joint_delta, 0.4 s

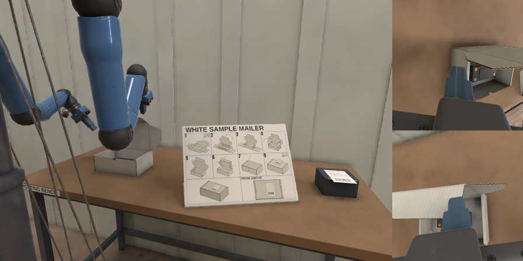R joints -11 2 132 6 -93 15, 515 -107 1150, 62 23 -76, 6 -97 -24, 0. L joints 17 21 84 39 -102 -17, 580 229 1035, 18 -59 -79, -21 -81 55, 0. Torso joints 826. Base. Camera -483 -608 1296, 95 23 -22, 23 -97 -1

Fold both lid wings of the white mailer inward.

R699536388720427358501 L500500500499500500500 B500500500
